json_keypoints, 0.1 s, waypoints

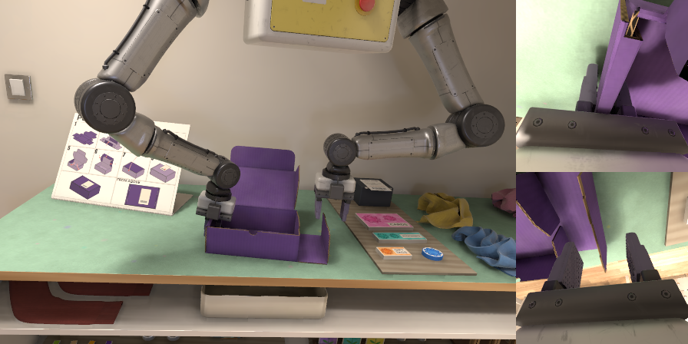R -22 -90 109, 0 0 -100, -30 -96 0, 56. L 72 208 25, 4 12 -99, -30 -95 -13, 14. Base. Camera -795 321 466, 93 -25 -29, -24 -97 7
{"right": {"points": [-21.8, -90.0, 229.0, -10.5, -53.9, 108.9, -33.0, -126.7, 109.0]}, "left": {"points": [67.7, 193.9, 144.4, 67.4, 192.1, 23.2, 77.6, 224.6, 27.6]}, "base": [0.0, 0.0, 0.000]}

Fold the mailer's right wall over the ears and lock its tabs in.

{"right": {"points": [-21.4, -90.7, 229.2, -14.9, -70.6, 109.0, -28.0, -112.7, 109.3]}, "left": {"points": [66.1, 189.9, 140.3, 68.6, 197.2, 19.8, 76.6, 222.4, 24.5]}, "base": [-0.2, -0.3, 0.000]}
